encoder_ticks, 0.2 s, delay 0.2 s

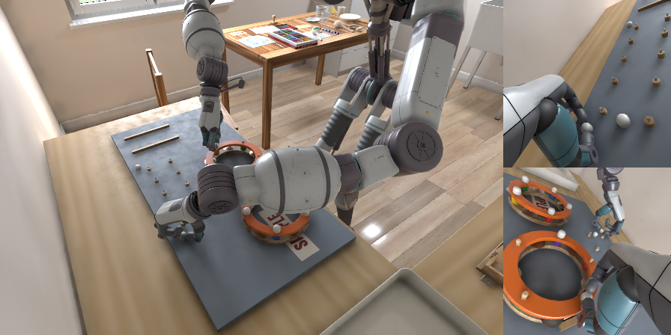R joints 101 50 -110 115 43 -35 43, 623 -86 820, 2 1 -100, 70 71 2, 4, tips 24 40 133, 27 72 135, 8 56 78. L joints 67 29 -44 69 63 -56 -26, 869 169 777, 2 -1 -100, -71 71 -2, 10, tips 24 -36 134, 26 -80 136, 9 -54 93. Torso joints 487. Base. Camera 989 676 1428, -43 -63 -64, -82 57 -1
3198,2613,795,3354,2540,1645,2534,4,24,40,133,27,72,135,8,56,78,2811,2375,1546,2832,2766,1408,1750,10,24,-36,134,26,-80,136,9,-54,93,487,0,0,2048

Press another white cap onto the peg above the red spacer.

3201,2615,797,3357,2546,1642,2532,0,25,54,127,29,59,129,9,56,78,2811,2375,1546,2831,2767,1407,1749,3,24,-39,133,27,-72,135,8,-54,93,488,0,0,2048
